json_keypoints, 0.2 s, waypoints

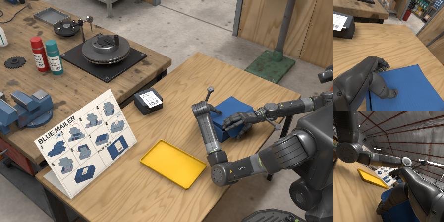R 387 128 885, 11 76 -64, 10 64 77, 96, tips 16 -13 123, 21 106 124, 4 106 125, -12 107 122, -28 103 103. L 557 110 888, -11 -78 -62, -95 -9 29, 70, tips 16 -4 124, 21 -89 126, 4 -89 125, -12 -90 121, -27 -91 109. Base. Camera -438 1005 2093, 63 -39 -68, -52 -85 0
{"right": {"points": [373.8, 37.4, 962.7, 381.6, 91.5, 841.1, 392.9, 165.2, 929.9], "thumb": [15.9, -12.6, 122.7], "index": [21.3, 105.9, 124.2], "middle": [3.9, 106.0, 125.3], "ring": [-12.5, 106.8, 121.8], "little": [-27.5, 103.2, 102.8]}, "left": {"points": [570.7, 203.4, 962.1, 514.4, 105.7, 901.4, 599.6, 114.0, 875.0], "thumb": [16.3, -4.5, 123.9], "index": [20.8, -88.9, 125.6], "middle": [3.8, -89.3, 125.0], "ring": [-12.3, -89.7, 121.5], "little": [-27.2, -91.1, 108.5]}, "base": [0.0, 0.0, 0.000]}

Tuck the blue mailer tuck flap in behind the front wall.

{"right": {"points": [383.1, 38.3, 968.6, 391.1, 92.3, 847.0, 402.5, 166.1, 935.8], "thumb": [14.4, -12.2, 122.8], "middle": [3.9, 106.2, 125.3], "ring": [-12.4, 106.0, 121.6], "little": [-27.8, 104.4, 101.7]}, "left": {"points": [576.1, 206.0, 960.5, 517.7, 106.0, 905.6, 601.8, 114.8, 874.2], "thumb": [14.3, -4.1, 123.8], "index": [20.7, -88.3, 125.6], "middle": [3.9, -89.2, 125.0], "ring": [-11.8, -88.8, 121.5], "little": [-27.5, -92.2, 108.5]}}
